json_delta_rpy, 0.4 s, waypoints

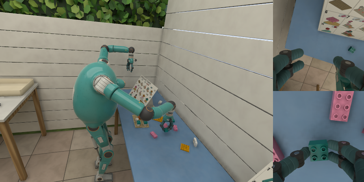R 522 -274 52, 1 0 -100, 100 2 1, 26, tips 0 -21 145, 12 21 146, -12 22 146. L 341 469 331, -1 0 -100, 30 -95 0, 50, tips 0 34 145, 12 -33 146, -12 -33 146. Base. Camera -20 -1117 827, 26 87 -42, 97 -24 9

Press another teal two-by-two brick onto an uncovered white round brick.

{"right": {"position": {"x": -54.4, "y": 72.7, "z": 51.1}, "rotation": {"roll": 0.0, "pitch": 0.2, "yaw": 0.3}, "grip": 0.09, "thumb": {"thumb_x": 0.0, "thumb_y": 16.3, "thumb_z": -6.5}, "index": {"index_x": 0.0, "index_y": -14.9, "index_z": -4.0}, "middle": {"middle_x": 0.0, "middle_y": -12.9, "middle_z": -3.8}}, "left": {"position": {"x": 0.0, "y": -0.6, "z": -0.5}, "rotation": {"roll": 0.1, "pitch": 0.0, "yaw": -0.1}, "thumb": {"thumb_x": 0.0, "thumb_y": 0.3, "thumb_z": 0.0}, "index": {"index_x": 0.0, "index_y": -0.3, "index_z": 0.0}, "middle": {"middle_x": 0.0, "middle_y": -0.3, "middle_z": 0.0}}, "base": {"forward": 0.0, "left": 0.1, "turn_left": 0.0}}
